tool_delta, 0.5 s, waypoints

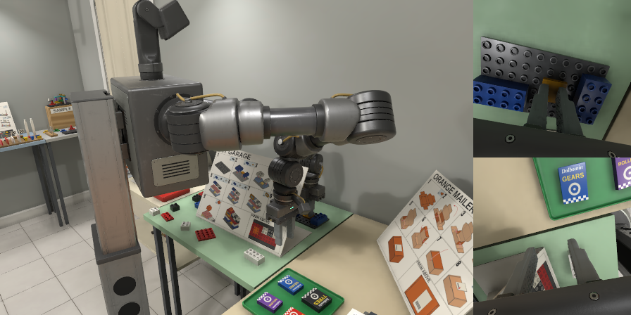R 122 545 835, 0 100 0, -74 0 -67, 42. L 254 625 1124, 0 100 0, 67 0 -74, 12. Base. Camera 652, -1 33 94, 100 4 0

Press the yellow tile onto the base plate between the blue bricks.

R500500500500500501500 L499500507499499500500 B500500500
